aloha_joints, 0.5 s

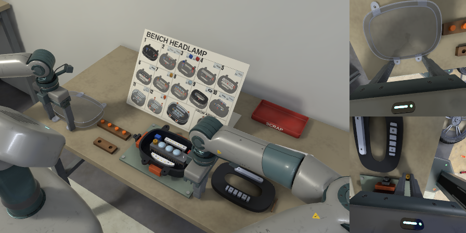R joints 108 38 -101 131 -79 81 -5, 443 -144 21, 0 0 -100, -99 -10 0, 14. L joints 127 87 -119 137 98 -94 55, 365 431 14, 0 -1 -100, 10 -99 1, 98. Torso joints 559. Camera -15 -396 840, 57 44 -70, 62 -78 2
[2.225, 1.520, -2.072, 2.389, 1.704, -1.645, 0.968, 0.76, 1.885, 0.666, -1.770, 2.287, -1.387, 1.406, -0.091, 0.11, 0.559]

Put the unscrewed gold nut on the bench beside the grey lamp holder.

[2.227, 1.520, -2.070, 2.391, 1.703, -1.645, 0.969, 0.68, 1.877, 0.664, -1.774, 2.287, -1.397, 1.404, -0.087, 0.20, 0.559]
